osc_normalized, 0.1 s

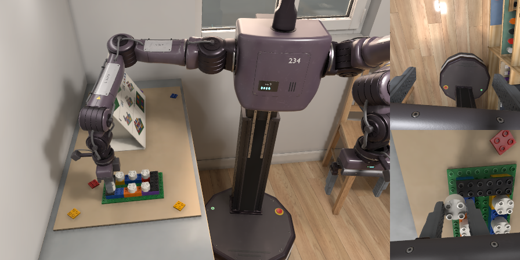R 336 -560 892, 0 0 -100, -98 -19 0, 30. L 508 142 1114, 0 0 -100, 0 -100 0, 110. Base. Camera 1065 -226 1730, -78 -4 -62, -6 100 0

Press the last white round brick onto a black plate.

[-0.023, 0.019, -0.050, 0.000, 0.000, 0.000, 1.00, 0.000, 0.000, 0.000, 0.000, 0.000, 0.000, -1.00, 0.000, 0.000, 0.000]
